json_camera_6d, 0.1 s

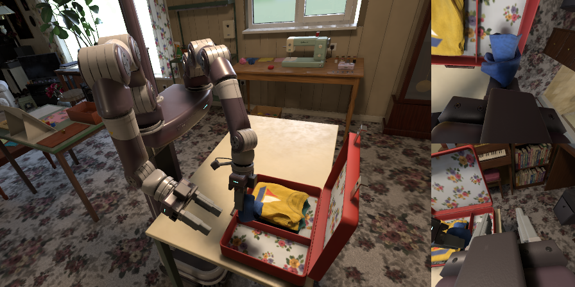R -11 192 597, 85 51 -16, -45 52 -73, 50. L 81 200 782, -1 94 34, -46 30 -84, 13. Base. Camera 770, -11 -83 -54
{"right": {"position": [-0.011, 0.192, 0.597], "rotation": [0.285, -0.689, -0.667, -0.449, 0.519, -0.728], "gripper": 0.050}, "left": {"position": [0.081, 0.200, 0.782], "rotation": [0.889, 0.166, -0.427, -0.457, 0.298, -0.838], "gripper": 0.013}, "base": [0.000, 0.000, 0.000]}

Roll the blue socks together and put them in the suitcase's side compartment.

{"right": {"position": [-0.011, 0.191, 0.597], "rotation": [0.284, -0.690, -0.666, -0.449, 0.518, -0.728], "gripper": 0.050}, "left": {"position": [0.083, 0.211, 0.782], "rotation": [0.889, 0.166, -0.427, -0.457, 0.276, -0.846], "gripper": 0.011}, "base": [0.000, 0.000, 0.000]}
